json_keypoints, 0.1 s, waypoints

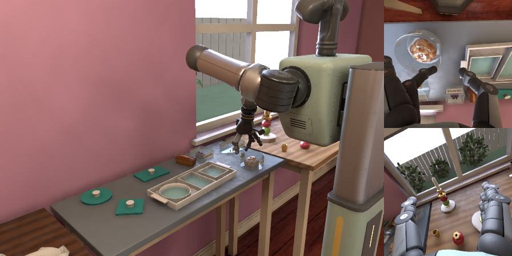R 317 -521 275, 100 -3 -7, -5 -95 -30, 126, tips 0 -75 145, 23 74 147, 0 74 147, -23 74 147. L 403 -11 105, 13 2 -99, 1 100 2, 43, tips 0 31 145, 23 -102 129, 0 -30 146, -23 -102 129. Base. Camera -482 1011 631, 74 -61 -30, -64 -77 -1
{"right": {"points": [196.9, -517.5, 282.8, 320.2, -451.7, 296.5, 312.9, -590.8, 252.6], "thumb": [0.0, -75.3, 145.1], "index": [23.0, 73.7, 146.7], "middle": [0.0, 73.7, 146.7], "ring": [-23.0, 73.7, 146.7]}, "left": {"points": [387.0, -13.7, 224.4, 403.1, 20.5, 106.2, 402.6, -42.5, 104.7], "thumb": [0.0, 31.1, 144.9], "index": [23.0, -102.4, 129.2], "middle": [0.0, -29.6, 146.4], "ring": [-23.0, -102.3, 128.9]}, "base": [0.0, 0.0, 0.000]}

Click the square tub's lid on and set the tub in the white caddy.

{"right": {"points": [197.7, -517.0, 282.9, 321.0, -451.2, 296.3, 313.6, -590.4, 252.7], "index": [23.0, 73.6, 146.8], "middle": [0.0, 73.6, 146.8], "ring": [-23.0, 73.6, 146.8]}, "left": {"points": [395.6, 63.7, 221.8, 408.5, 103.9, 105.0, 416.7, 40.9, 101.6], "thumb": [0.0, 31.0, 144.8], "index": [23.0, -101.5, 129.5], "middle": [0.0, -29.1, 146.3]}, "base": [0.1, 0.6, 0.000]}
